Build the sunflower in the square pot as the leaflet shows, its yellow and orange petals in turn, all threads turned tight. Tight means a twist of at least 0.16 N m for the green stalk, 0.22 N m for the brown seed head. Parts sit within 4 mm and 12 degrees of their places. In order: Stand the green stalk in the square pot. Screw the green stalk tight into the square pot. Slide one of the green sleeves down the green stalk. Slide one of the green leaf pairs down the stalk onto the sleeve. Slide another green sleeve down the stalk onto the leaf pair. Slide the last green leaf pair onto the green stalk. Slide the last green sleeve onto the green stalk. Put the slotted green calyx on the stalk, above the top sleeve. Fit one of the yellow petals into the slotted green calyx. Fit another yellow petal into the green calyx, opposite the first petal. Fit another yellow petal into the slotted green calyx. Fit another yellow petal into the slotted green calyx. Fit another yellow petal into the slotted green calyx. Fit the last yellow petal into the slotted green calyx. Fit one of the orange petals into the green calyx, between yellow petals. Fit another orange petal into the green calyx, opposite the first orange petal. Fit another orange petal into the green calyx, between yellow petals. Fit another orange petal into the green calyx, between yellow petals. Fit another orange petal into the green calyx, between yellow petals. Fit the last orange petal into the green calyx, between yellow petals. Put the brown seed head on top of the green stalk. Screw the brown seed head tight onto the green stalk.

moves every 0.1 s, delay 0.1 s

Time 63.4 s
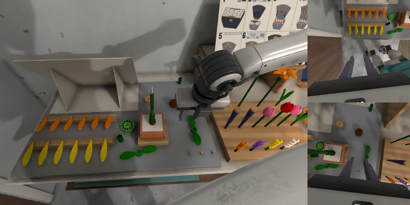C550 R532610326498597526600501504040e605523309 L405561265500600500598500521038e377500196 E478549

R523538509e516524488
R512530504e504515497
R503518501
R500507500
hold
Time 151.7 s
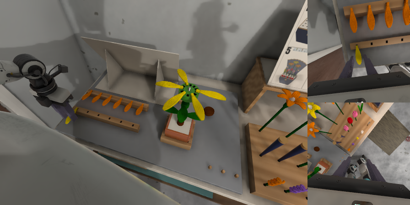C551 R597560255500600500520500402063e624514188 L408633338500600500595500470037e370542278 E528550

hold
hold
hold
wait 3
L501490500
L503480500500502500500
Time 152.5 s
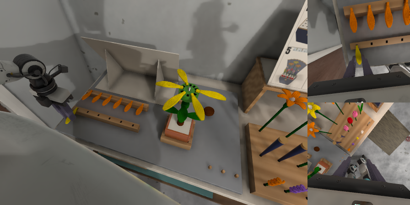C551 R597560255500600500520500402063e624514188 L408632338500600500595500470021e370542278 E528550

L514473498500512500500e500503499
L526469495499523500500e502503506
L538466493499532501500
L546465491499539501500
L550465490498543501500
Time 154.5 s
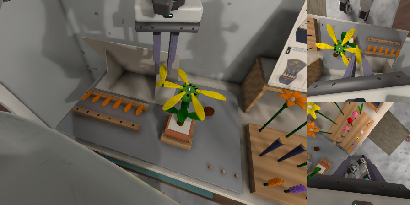C551 R597560255500600500520500402063e624513188 L506567335499600508400499502021e432509328 E528550

L559491501502544498500
L554496501501540498500
L539504501501529498500
L524512501501518499500
L511515501501509499500
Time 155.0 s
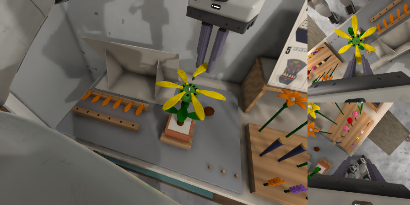C551 R597560255500600500520500402063e624513188 L536564335507600507431500572021e456509328 E528550

L503514501
L500508501
hold
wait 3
L499501500
L500503499500501500500
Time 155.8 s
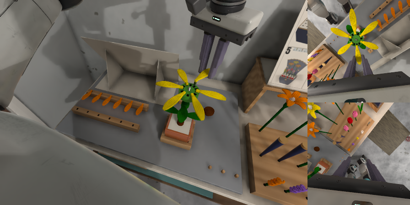C551 R597560255500600500520500402063e624514188 L538569335508599507434500575021e458512329 E528550

L500505499
L500506500
L500507500
L500507500
L500506501
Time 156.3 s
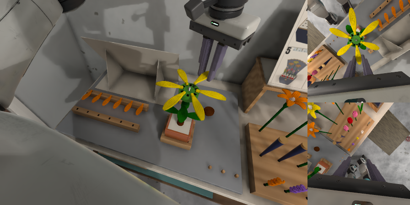C551 R597560255500600500520500402063e624514188 L538572335508599507435500576021e458513329 E528550

L500505501
L500503500
hold
hold
L500500500500500500510
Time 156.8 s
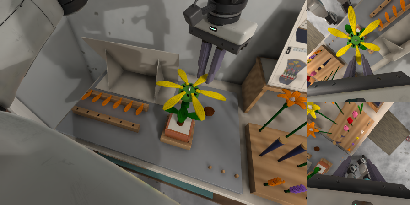C551 R597560255500600500520500402063e624514188 L538574335508599507435500576021e458514329 E528550

hold
hold
hold
L500498500
L499489500500498500500
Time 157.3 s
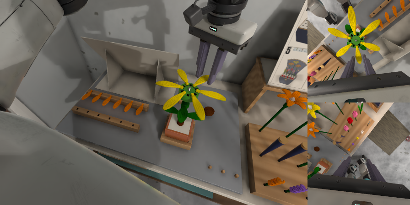C551 R597560255500600500520500402063e624514188 L538574335508599507435500576031e458514329 E528550

L498480501500494500500
L495482503500484500500
L492489504499473501500
L488496506499463501500
L486500507499457501500e495492498
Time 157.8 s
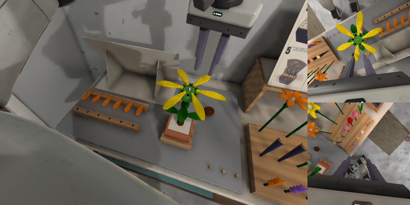C551 R597560255500600500520500402063e624514188 L536567336506600508419500558031e458511328 E528550

L483503507499454500500e493493499
L482504507499454500500e490496500
L477504506498454500500e486496500
L472503505498454500503
L465502503499454499500
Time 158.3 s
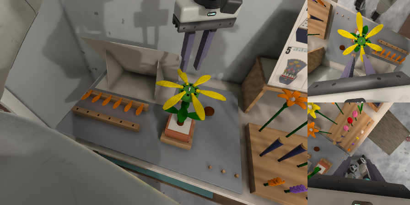C551 R597560255500600500520500402063e624513188 L525568340498600507405500469031e453507328 E528550

L459501501499455499504
L455501500499459500500
L454503499499462500500
L458509500499462500500e460502495
L463515501499461499500e465504494
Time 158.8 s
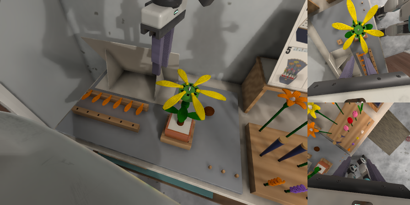C551 R597560255500600500520500402063e624514188 L502569341496600503455501411035e433507327 E528550

L470524502499458499500
L475531504500455499503
L481537506500454499500
L486541506500454499500
L490544507500454499500e492513501
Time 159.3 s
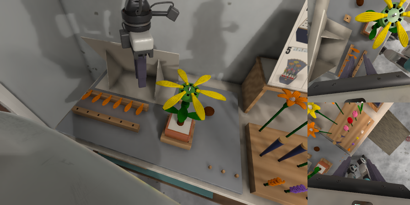C551 R597560255500600500520500402063e624514188 L488585343498600499535500406038e417513325 E528550

L492546507501454499500e494512501
L492549507502454499500e496515502
L492551506501458499500e499517503
L495544505501471499500e500515503
L497534503501485500500
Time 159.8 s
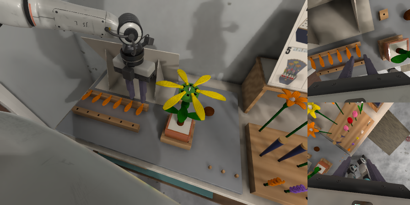C551 R597560255500600500520500402063e624513188 L483612346500600499592500462038e414521326 E528550

L499523501501494500500
L500514500
L500506500
L500502500
hold
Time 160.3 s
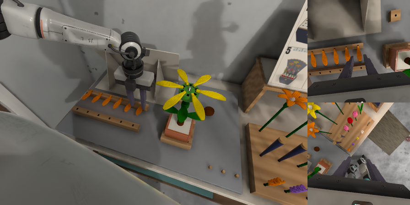C551 R597560255500600500520500402063e624514188 L483621346500600500595500470038e415526327 E528550

hold
L501508500
L502515500500501500500
L502516500
L501513499
L500511499
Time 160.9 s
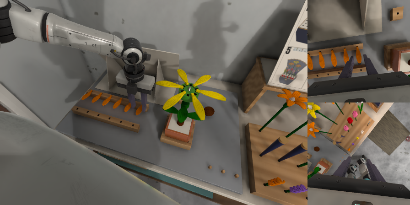C551 R597560255500600500520500402063e624513188 L483625346500600500595500469038e417528328 E528550

L499509500500500500462
L500505501
hold
hold
hold
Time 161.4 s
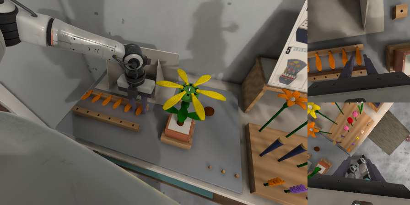C551 R597560255500600500520500402063e624513188 L483630347500600500595500469038e418529329 E528550

hold
hold
hold
L500490500
L500479499500499500500
L499465498500497500500
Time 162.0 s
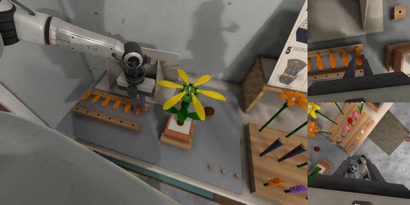C551 R597560255500600500520500402063e624513188 L483628346500600500595500469021e418529329 E528550

L499454498499495500500e492480494
L500444497499493501500
L500439495498491501500
L502438493498488501500
L506439491498485501500
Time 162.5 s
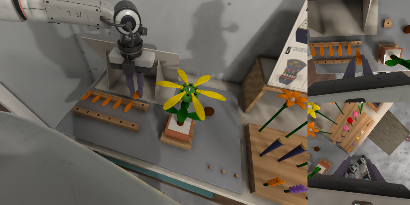C551 R597561255500600500520500402063e624514188 L483599345500600499598499482021e412519325 E528550

L513444487498481501500e510474496
L521451484497477500500e516473497
L529460480496473500500
L537467477496470499500
L545473473497468499500
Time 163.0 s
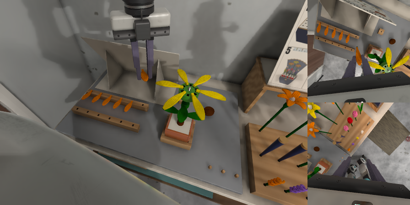C551 R597560255500600500520500402063e624513188 L494572336501600494597500524021e418506323 E528550

L550477470497469499500
L552480470498476498500
L553483470498483498500e543479493
L551488471499491499500
L547494473500497499500
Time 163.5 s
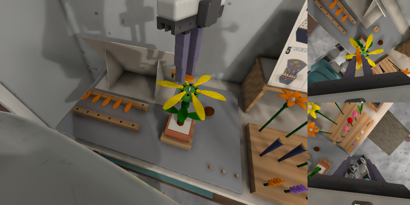C551 R597560255500600500520500402063e624513188 L519561322506600492578500562021e440494321 E528550

L534505480
L520513488
L509516495
L503515499
L500509500
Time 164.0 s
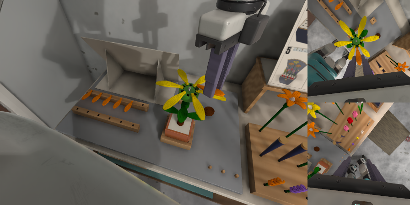C551 R597560255500600500520500402063e624513188 L535565312507599492576500564021e455492320 E528550

hold
hold
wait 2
L499501501
L499503501
L499505501
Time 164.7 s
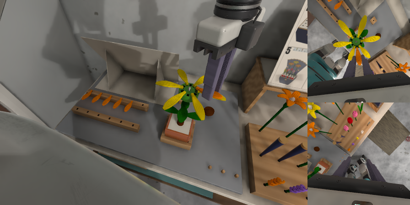C551 R597560255500600500520500402063e624514188 L535566312507599492577500564021e455493320 E528550

L500506501
L500507500
L500508499
L500507500
L500505500
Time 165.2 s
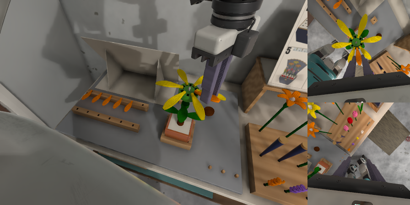C551 R597560255500600500520500402063e624514188 L535570312507599492577500564021e455495321 E528550

hold
hold
hold
L500500500500500500510
hold
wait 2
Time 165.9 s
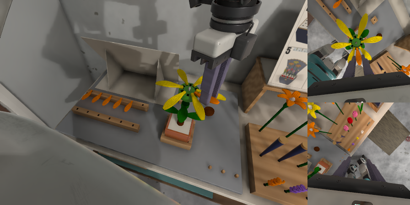C551 R597560255500600500520500402063e624514188 L535571312507599492576500564032e455495321 E528550

L499494501
L498484502
L491480506
L479484513
L465493521500501500500
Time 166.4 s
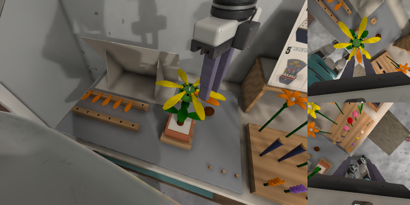C551 R597560255500600500520500402063e624514188 L534567313507599492577499564031e453493321 E528550

L454502529500503500500
L448509531500509501500
L446513531501518502500
L446516529503527502504e459517501
L447519527504535502500e462519499
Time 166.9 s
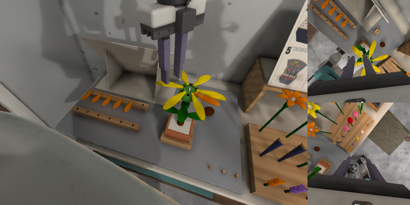C551 R597560255500600500520500402063e624514188 L508567328506600492585499553031e430500323 E528550

L451524525504537502506e465521498
L457533523503534502500
L463542521503528501500
L469550519503521500500
L475555517502516500500
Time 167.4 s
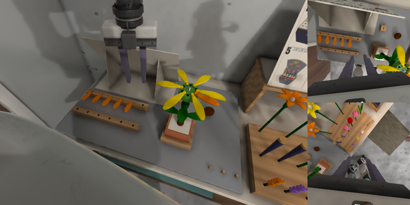C551 R597560255500600500520500402063e624514188 L483583342500600497600500494037e411512322 E528550

L480558514502511500500
L484559513502508500500e495518501
L485558511501507500500
L489551509501505500500
L493542506501503500500
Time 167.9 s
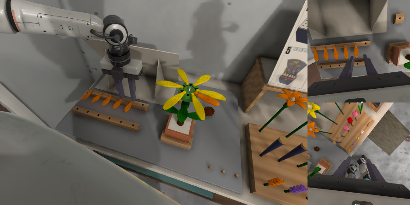C551 R597560255500600500520500402063e624514188 L472614349500600499596500472037e406524323 E528550

L497530503
L500519500
L500510500
L500504500
hold
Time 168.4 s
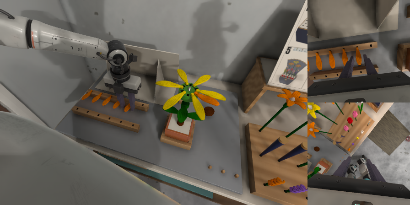C551 R597560255500600500520500402063e624514188 L470630351499600500595500470037e408530324 E528550

hold
L500500500500500500463
hold
hold
hold
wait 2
